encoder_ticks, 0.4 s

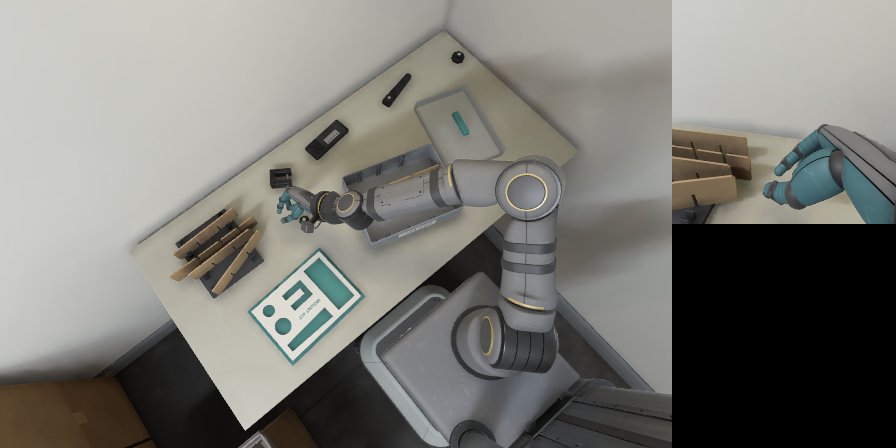R joints 44 52 63 116 41 -20 -32, 552 166 104, 15 63 -76, 97 -22 1, 4, tips 13 28 105, 13 51 106, 5 37 62. Torso joints 537. Base. Camera 218 245 992, 26 -17 -95, -62 -78 -3
2552,2645,2770,3364,2512,1820,1683,4,13,28,105,13,51,106,5,37,62,537,0,0,2048

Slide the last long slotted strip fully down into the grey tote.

2185,2660,2595,3104,2775,1853,1533,4,13,27,105,13,51,105,5,37,62,536,0,0,2048
